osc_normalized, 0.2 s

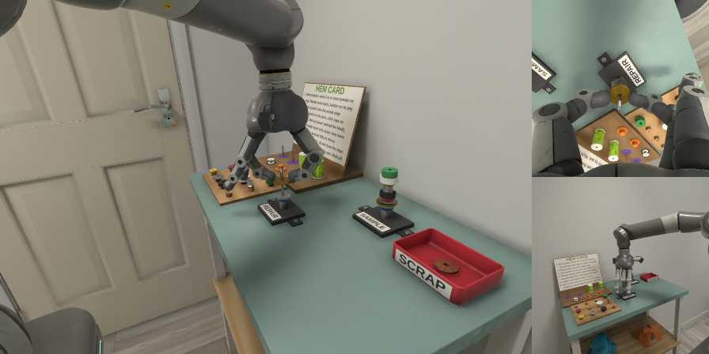R 546 122 75, 0 0 -100, -72 70 0, 26, tips 0 -27 158, 30 103 173, 0 22 160, -30 95 176. Base. Camera 293 -341 300, 40 84 -38, 89 -46 -8

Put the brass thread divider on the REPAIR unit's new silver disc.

[0.001, 0.001, -0.125, 0.000, 0.000, 0.000, 0.85, 0.000, 0.000, 0.000, 0.000, 0.000, 0.000, 0.000, 0.000, 0.000, 0.000, 0.000, 0.000, 0.000, 0.000, 0.000]
